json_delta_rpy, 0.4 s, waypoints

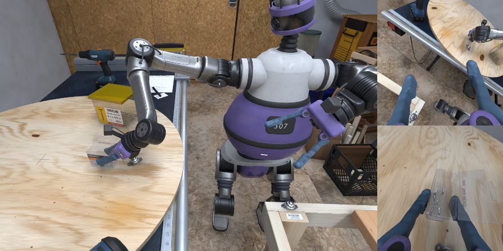R 391 -655 63, -9 -81 -57, -99 12 0, 38. L 503 -134 226, 13 -78 -62, -62 -55 56, 100. Camera 923 -345 557, -83 -4 -56, -5 100 -1

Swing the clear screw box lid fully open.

{"right": {"position": {"x": 0.1, "y": 0.0, "z": -6.5}, "rotation": {"roll": 0.1, "pitch": -0.1, "yaw": 0.2}, "grip": 0.29}, "left": {"position": {"x": -0.3, "y": 0.2, "z": 0.0}}}
